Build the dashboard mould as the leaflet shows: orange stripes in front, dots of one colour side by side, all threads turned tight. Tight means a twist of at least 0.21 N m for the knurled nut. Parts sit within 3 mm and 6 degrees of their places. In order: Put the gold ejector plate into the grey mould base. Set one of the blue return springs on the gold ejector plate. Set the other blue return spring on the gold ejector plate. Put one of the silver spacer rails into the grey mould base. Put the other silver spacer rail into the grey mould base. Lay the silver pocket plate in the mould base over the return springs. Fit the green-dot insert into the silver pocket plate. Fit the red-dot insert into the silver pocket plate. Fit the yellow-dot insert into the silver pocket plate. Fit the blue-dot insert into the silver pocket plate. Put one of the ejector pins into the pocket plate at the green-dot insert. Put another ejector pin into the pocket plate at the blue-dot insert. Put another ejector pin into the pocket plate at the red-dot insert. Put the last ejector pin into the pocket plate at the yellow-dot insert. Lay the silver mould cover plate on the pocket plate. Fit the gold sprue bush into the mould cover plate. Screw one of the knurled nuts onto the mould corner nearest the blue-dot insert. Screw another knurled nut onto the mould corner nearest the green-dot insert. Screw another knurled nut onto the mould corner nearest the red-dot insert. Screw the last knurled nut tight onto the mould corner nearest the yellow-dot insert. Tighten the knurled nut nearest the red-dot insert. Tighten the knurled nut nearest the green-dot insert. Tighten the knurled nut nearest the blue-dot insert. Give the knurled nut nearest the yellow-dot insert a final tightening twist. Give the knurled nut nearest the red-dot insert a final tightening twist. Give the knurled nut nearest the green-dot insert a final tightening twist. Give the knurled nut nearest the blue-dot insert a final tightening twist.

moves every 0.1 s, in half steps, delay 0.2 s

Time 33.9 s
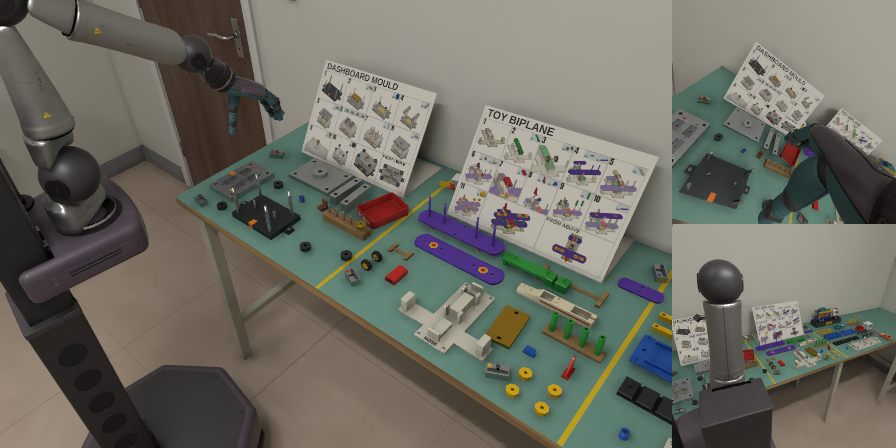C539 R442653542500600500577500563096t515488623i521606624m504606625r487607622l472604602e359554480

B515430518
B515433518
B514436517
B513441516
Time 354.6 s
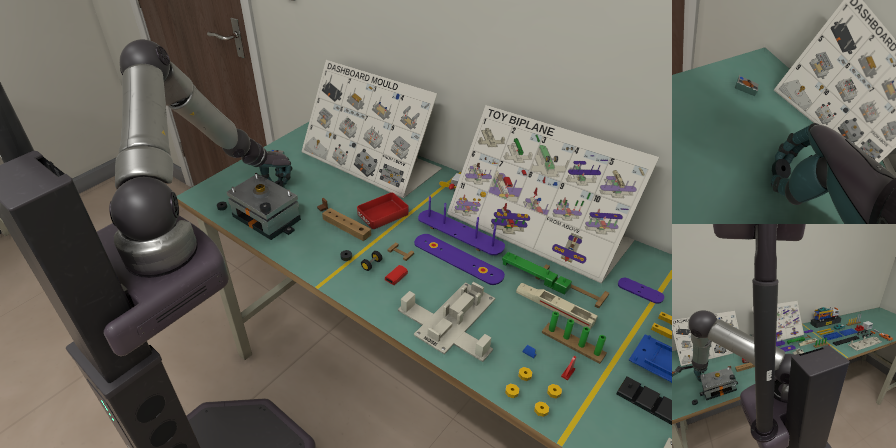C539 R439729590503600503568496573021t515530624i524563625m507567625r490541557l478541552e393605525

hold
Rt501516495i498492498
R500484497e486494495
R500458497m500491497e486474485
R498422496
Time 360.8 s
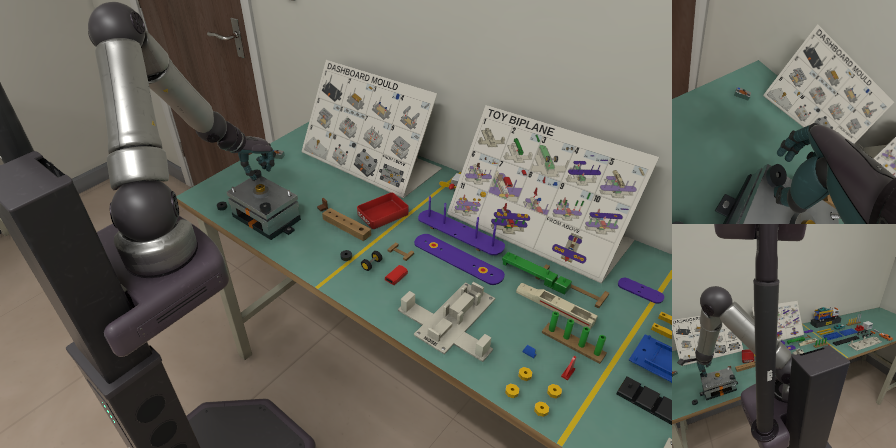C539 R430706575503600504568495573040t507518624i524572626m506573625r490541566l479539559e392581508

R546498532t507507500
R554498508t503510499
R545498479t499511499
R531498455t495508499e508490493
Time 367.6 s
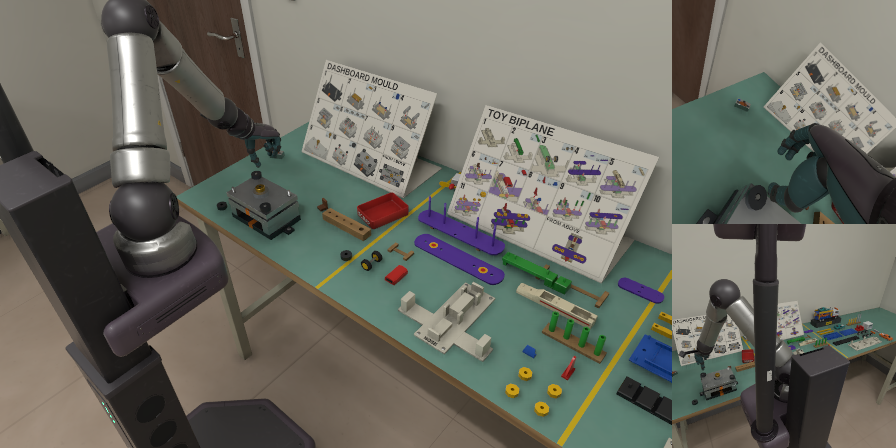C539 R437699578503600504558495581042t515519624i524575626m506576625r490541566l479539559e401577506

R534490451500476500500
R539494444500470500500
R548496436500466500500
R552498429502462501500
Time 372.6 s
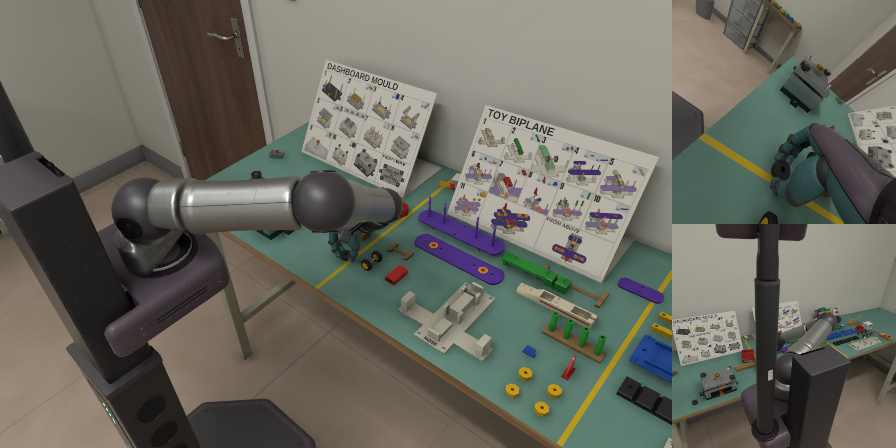C539 R490729506497600503427495569022t515527624i524562625m506565625r490541565l479539558e487626423

Rm500491497l501501498
Rr500500497l500500498
R498480499l500500498
R498450499r500501497l500500498
R492410504500502500500
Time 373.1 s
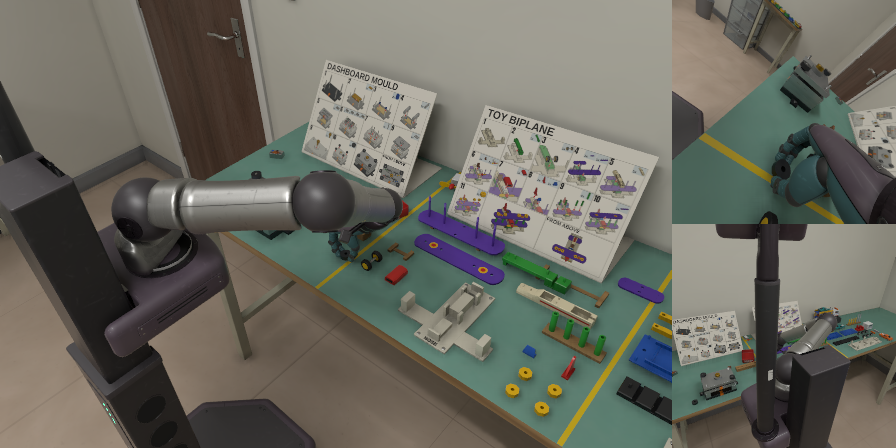C539 R490729506497600503427495569021t515528624i523562625m506565625r490540560l479540555e487626423

R482376511500504500500i499492498r500501497l500501498
R457366528500510500500
R427374548500518500500
R400402565500528500500r500501499l500501499
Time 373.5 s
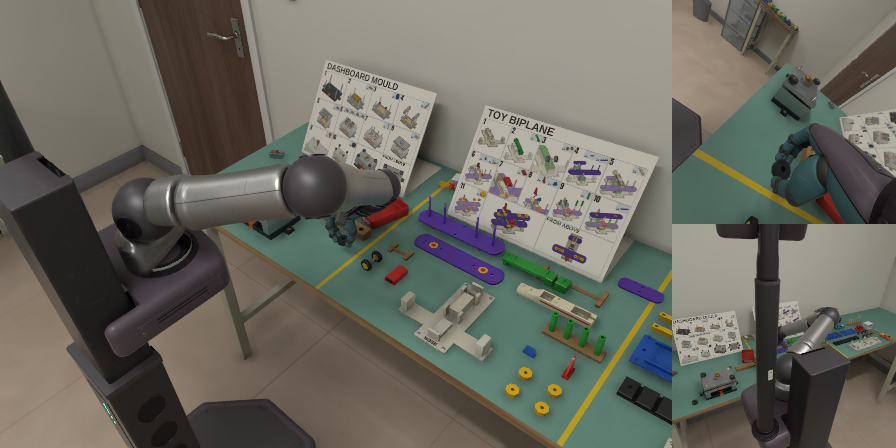C539 R489714507497600504428495570021t515528624i524562625m506565625r490541557l478541552e485618422

R379432577500536500500
R368462584500540500500
R362482589500542500500
R361494591502544501500
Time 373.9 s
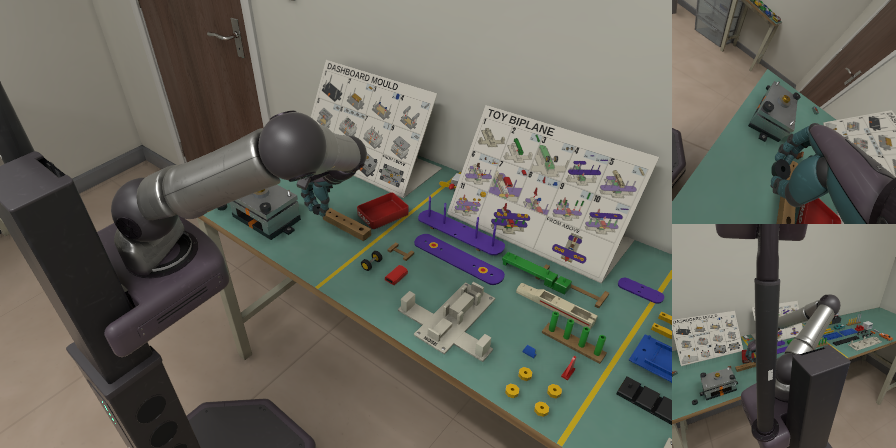C539 R472698518498600504441496580021t515528624i524562625m506565625r490542556l478542551e478601424

R360496588502544501500
R363498588502544501500
R365498585500542500500
R371500584501540498500
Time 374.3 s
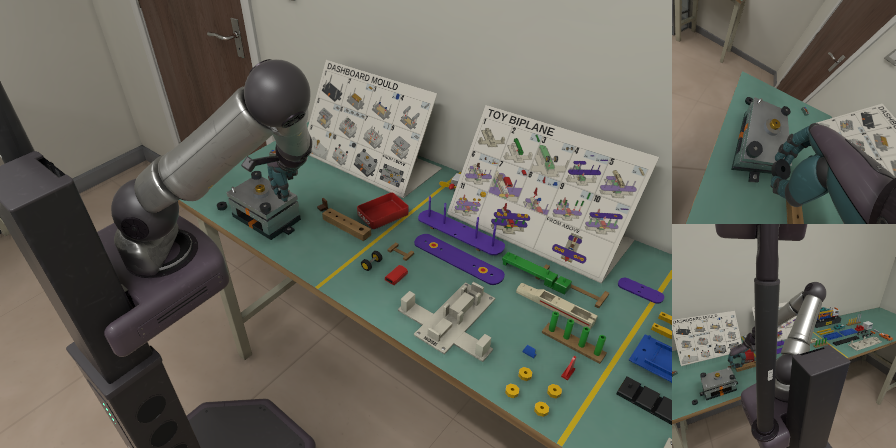C539 R449697534498600504462496593021t515528624i524562625m506565625r490542556l478542551e473588441

R375502582501536498500e388450661
R380508578501534498500e388470648
R393520568501528498500e403494632
R412528555501524498500
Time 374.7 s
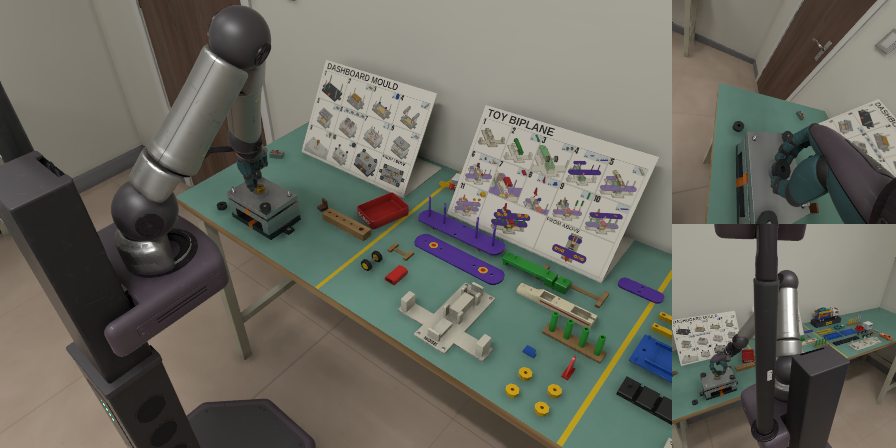C539 R428698548499600504484496599021t515528624i524562625m506565625r490542556l478542551e457576469

R443522533
hold
hold
hold
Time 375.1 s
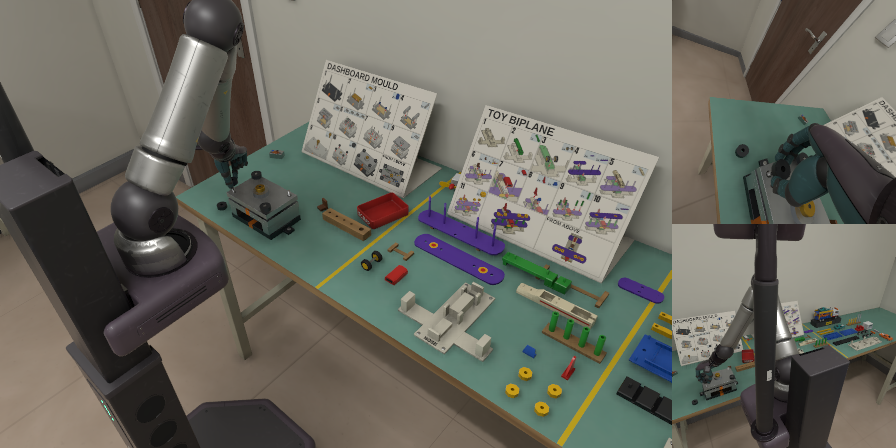C539 R414702557500600504497496600021t515528624i524562625m506565625r490542556l478542551e443575489

hold
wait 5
R502498497t502516495r499501500
hold
hold
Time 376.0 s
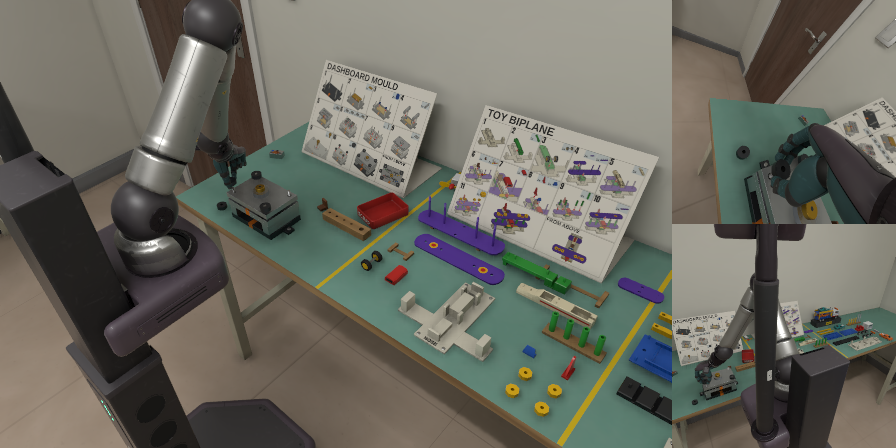C539 R414702557500600505497495600021t515528624i524562625m506565625r490542556l478542551e442576490

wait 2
R501500496
R500502493
R500506493503500500500
R499510494
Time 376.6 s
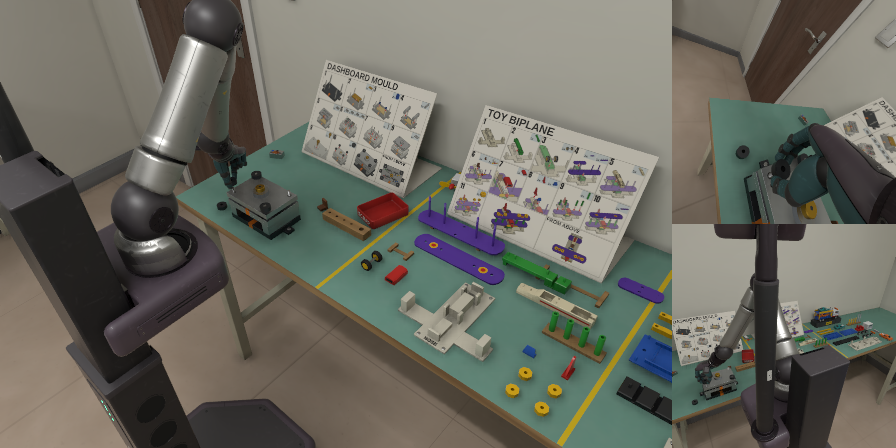C539 R414702557500600505497495600021t516528624i524562625m506565625r490543556l478542551e442576490

R500512497
R500514497
R500514497
R500514497
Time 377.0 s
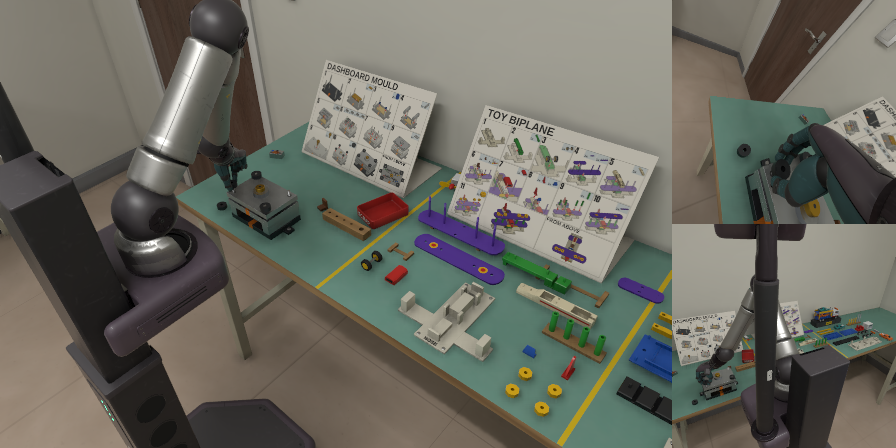C539 R414704557500600506497494600021t516528624i524562625m506565625r490543556l478542551e444577491

R500512497
R500508497
R500504497
hold
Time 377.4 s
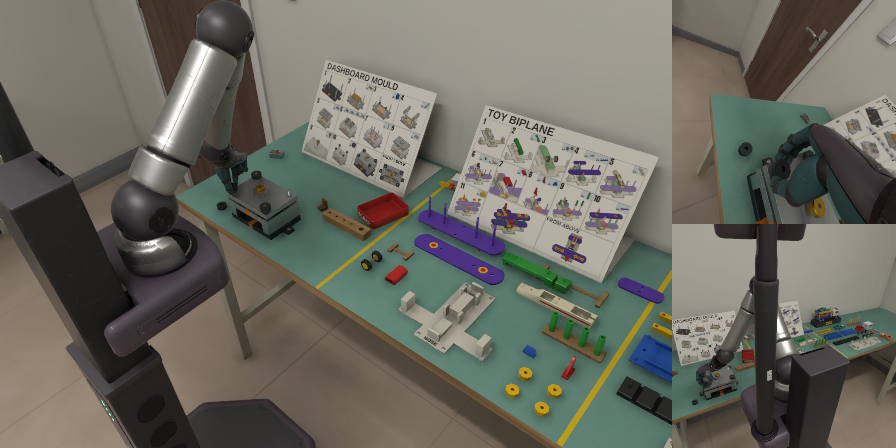C539 R414706557500600506497494600021t516528624i524562625m506565625r490543556l478542551e446580492

hold
Rt501510498i499495499m499494498
R500500497t500502500i500499500m500499500
Rt500498500i500502500m500502500
R500498497t500497500i500504500m501504500
R500498503497500500500t500494500i500510500m500507500r500499501l500499501
R499494512t500494500r500498504
R486494519t500497500i500505500r500499503l501498505
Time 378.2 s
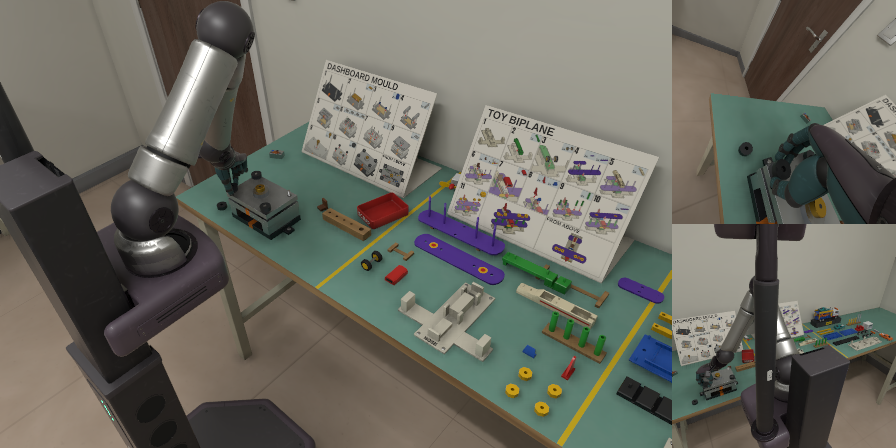C539 R414707557500600506497494600025t516526624i524565626m506567625r490543556l478542551e446580493

R473496527r500499507l501499504
R473498540
R485498551t500504500r500499505l501499503
R509498552t500506500r500500502
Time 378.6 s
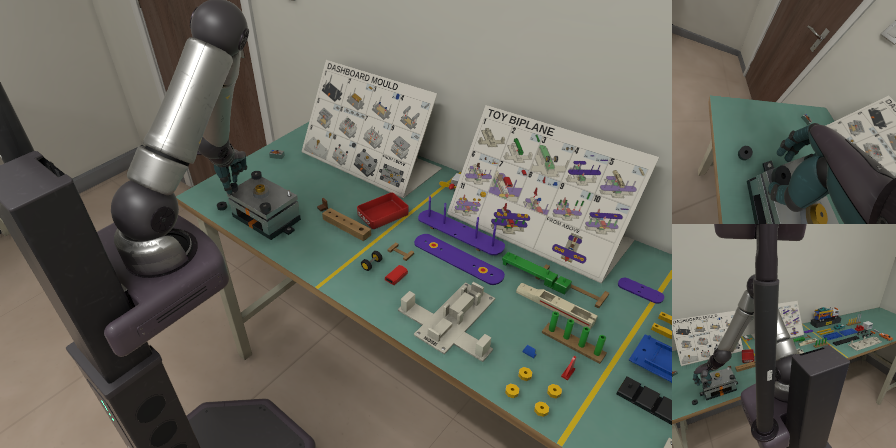C539 R412706560500600504497496600040t515518624i524573626m506573626r490541561l478540555e443580495

R531498543t498507500l501499502
R545498516t497506499r500500501l500500502
R550498490t495504499
R539500461
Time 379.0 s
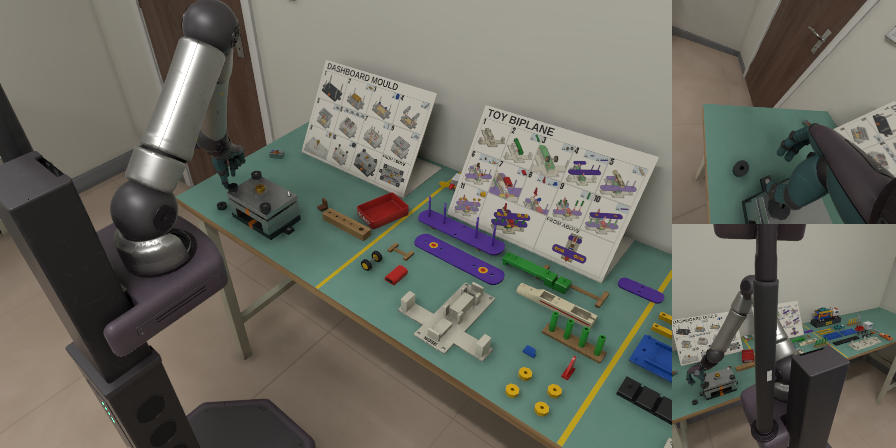C539 R411706568500600504497496600037t518521625i524573626m506573626r490540566l479539558e439580499

R519500444t495497500
R493500442t497494501
R470502450t500490502e510498490
R455502474t503489502
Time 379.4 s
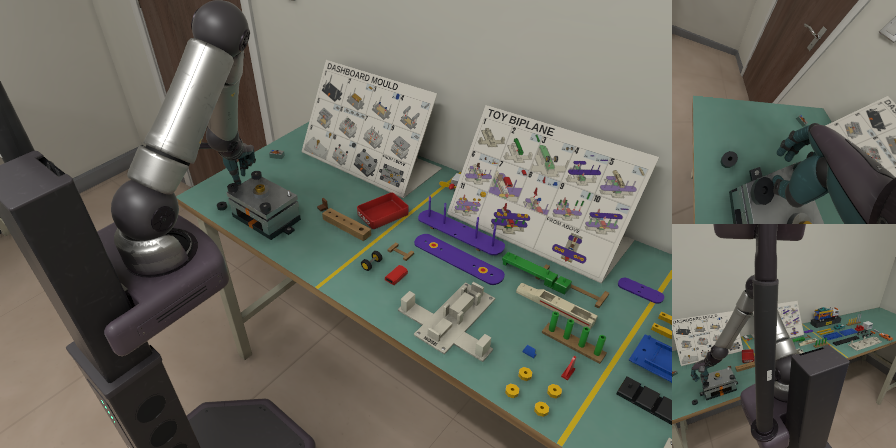C539 R418706565500600505497495600028t513530623i524573626m506573626r490540566l479539559e444580495

R449502502t507492502
R461500533t509498501
R479500552t508502500
R508498553t505506499
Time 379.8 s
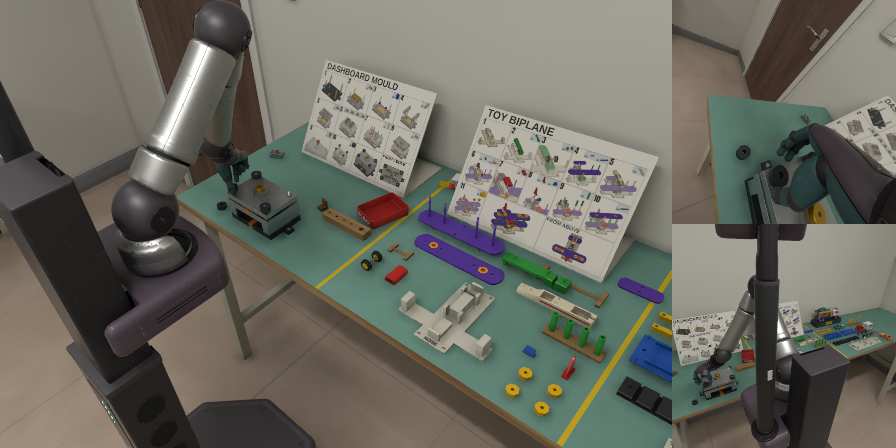C539 R413706560500600505497495600042t509516625i524573626m506573626r490540566l479539559e444580495

R531498543t501508499
R544498515t499506499
R548498488t496504500
R537500460t494501500
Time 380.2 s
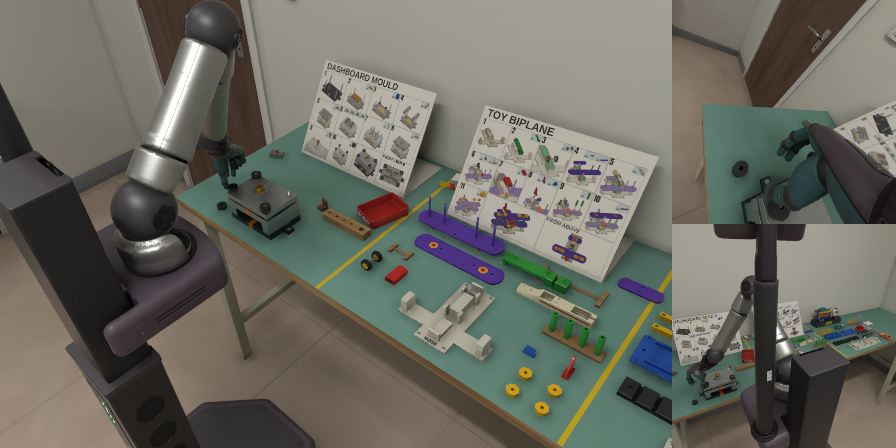C539 R411707568500600504497496600040t521518625i524573626m506573626r490540566l479539559e440581499

R520500443t493497501
R494502438t494492501
R470502446t497488502
R453502473t501486502
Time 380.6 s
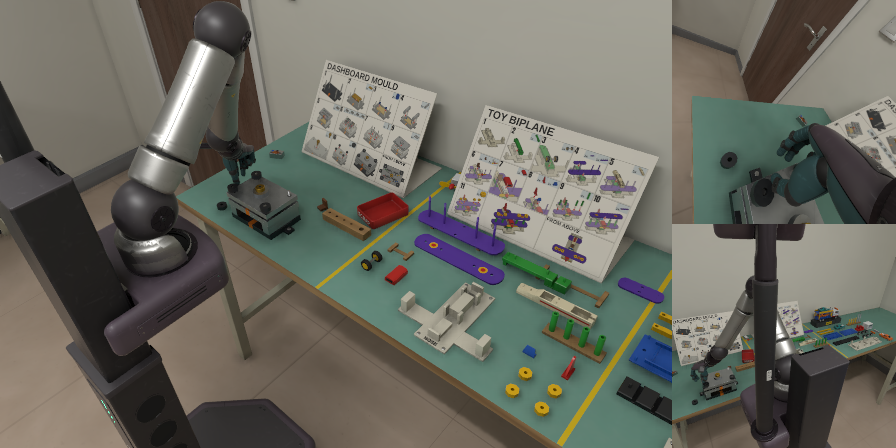C539 R418706565501600505497495600026t515532623i524573626m506573626r490540566l479539559e445581495

R446500502t506490501
R459500532t508496501
R479500549t508502500
R509500552t504505500e491512518
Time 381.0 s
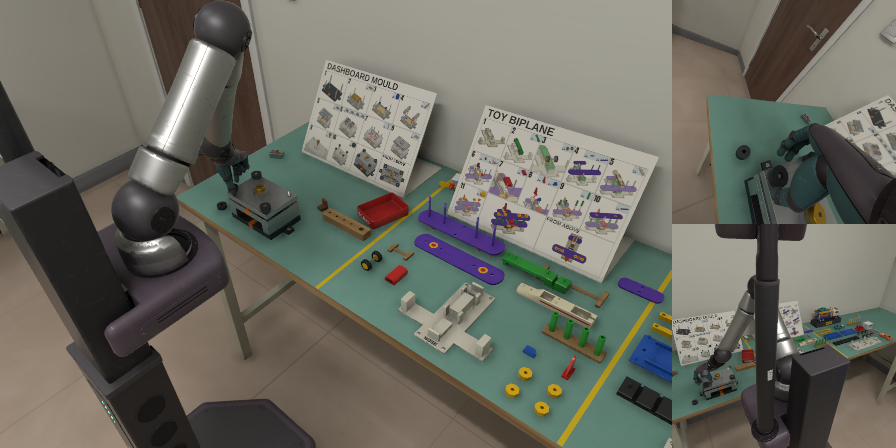C539 R413707560500600505497496600043t509515624i524573626m506573626r490540566l479539559e444580495

R530498540t501507500e510512507
R545498513t498508500e527508490
R548498488t495507499
R539500461t493503499
